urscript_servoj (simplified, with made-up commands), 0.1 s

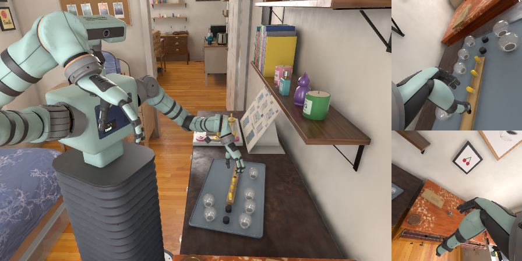R joints 98 89 -49 100 132 -116 75, 453 -331 493, 0 0 -100, 100 0 0, 81, tips 13 -10 103, 18 89 104, 3 90 105. L joints 24 38 -15 110 67 -92 37, 488 227 78, -1 0 -100, -92 39 1, 43, tips 13 -11 105, 18 -67 106, 3 -67 105. Torso joints 300. Base. Camera 810 -661 713, -44 79 -43, 88 48 -2
right: servoj([1.7037, 1.5526, -0.8482, 1.7475, 2.2981, -2.0203, 1.3126])
right: rq_move(0)
right: set_thumb([0.013, -0.010, 0.103])
right: set_index([0.018, 0.089, 0.104])
right: set_middle([0.003, 0.090, 0.105])
left: servoj([0.4205, 0.6662, -0.2685, 1.9151, 1.1694, -1.6052, 0.6502])
left: rq_move(119)
left: set_thumb([0.013, -0.011, 0.105])
left: set_index([0.018, -0.067, 0.106])
left: set_middle([0.003, -0.067, 0.105])
set_torso([0.300])
set_base([0.000, 0.000, 0.0000])

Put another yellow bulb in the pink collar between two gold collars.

right: servoj([1.7040, 1.5539, -0.8478, 1.7492, 2.2994, -2.0200, 1.3136])
left: servoj([0.4590, 0.6348, -0.2942, 1.8697, 1.1586, -1.5850, 0.6110])
left: set_thumb([0.013, -0.012, 0.105])
left: set_index([0.018, -0.067, 0.105])
left: set_middle([0.004, -0.067, 0.106])
set_base([0.000, 0.000, -0.0001])
